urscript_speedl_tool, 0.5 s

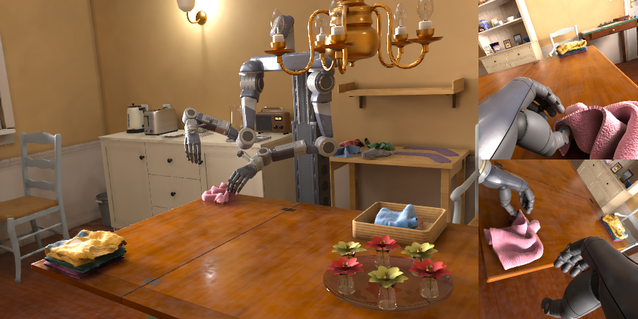R -230 439 2273, 1 100 -9, 14 -9 -99, 49, tips 15 15 125, 21 79 125, 4 79 126, -13 80 122, -27 82 110. L -74 550 2086, -54 81 -23, 30 44 85, 22, tips 16 -33 122, 21 -68 124, 4 -72 125, -12 -70 122, -28 -72 110. Base. Camera 1362, -1 19 98, 100 7 0

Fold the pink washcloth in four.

speedl(in_tool([0.000, 0.000, 0.000, 0.00, 0.00, 0.00]), a=5) # right
rq_move(124) # right
set_thumb([0.000, 0.000, 0.000]) # right
set_index([0.000, 0.000, 0.000]) # right
set_middle([0.000, 0.000, 0.000]) # right
set_ring([0.000, 0.000, 0.000]) # right
set_little([0.000, 0.000, 0.000]) # right
speedl(in_tool([0.000, 0.009, 0.000, 0.00, 0.00, 0.00]), a=5) # left
rq_move(201) # left
set_thumb([-0.002, 0.004, 0.006]) # left
set_index([0.000, 0.008, 0.003]) # left
set_middle([0.000, 0.014, 0.002]) # left
set_ring([0.000, 0.013, 0.000]) # left
set_little([0.000, 0.013, 0.000]) # left
set_base([0.000, 0.000, 0.000])
